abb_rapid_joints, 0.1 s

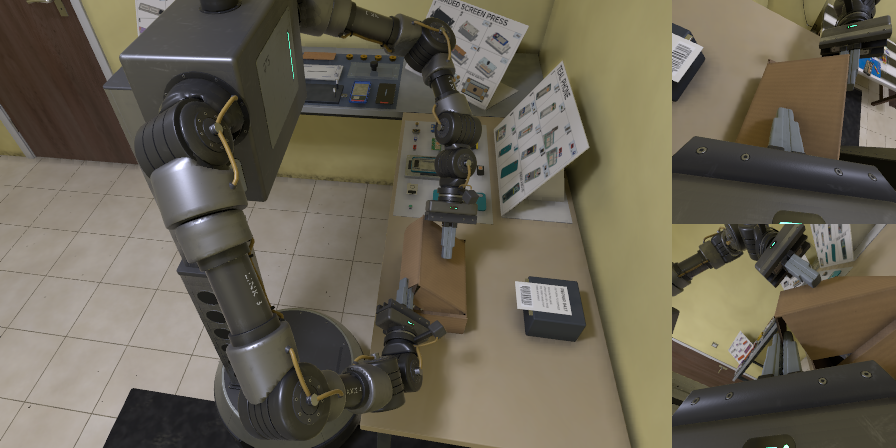R joints 31 41 -83 79 -7 52 -110, 388 -95 130, 1 100 0, 77 -1 -64, 2. L joints 66 23 -107 90 -25 1 -114, 476 4 134, -1 -71 -71, -99 -10 11, 0. Torso joints 932. Base. Camera 376 -703 981, -15 67 -73, 99 16 -5
T_ROB_R: MoveAbsJ [30.6,40.9,-82.9,79.1,-7.1,52.2,-110.4], vmax, fine, tool0;
T_ROB_R: g_MoveTo 2.2;
T_ROB_L: MoveAbsJ [66.4,22.8,-106.5,89.6,-24.8,1.0,-113.6], vmax, fine, tool0;
T_ROB_L: g_MoveTo 0.0;
Set_torso [931.6];
Set_base [0.0,0.0,0.0];

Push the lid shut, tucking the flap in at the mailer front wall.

T_ROB_R: MoveAbsJ [29.5,41.2,-81.6,80.0,-7.7,51.6,-106.9], vmax, fine, tool0;
T_ROB_R: g_MoveTo 0.0;
T_ROB_L: MoveAbsJ [66.2,22.6,-106.7,89.4,-25.0,1.0,-113.7], vmax, fine, tool0;
Set_base [-0.2,0.0,0.0];
